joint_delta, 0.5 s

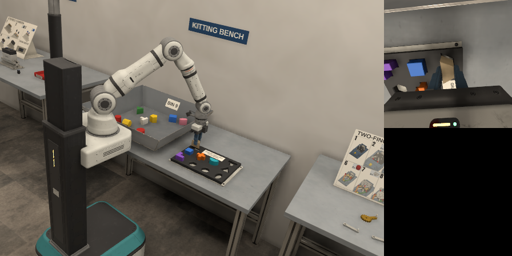R joints 31 45 105 0 30 -127, 511 -273 65, 0 1 -100, 100 9 0, 25. Torso joints 485. Base. Camera -869 -1147 945, 75 50 -44, 60 -79 13

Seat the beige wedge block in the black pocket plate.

R497505503489487513475 B500500500
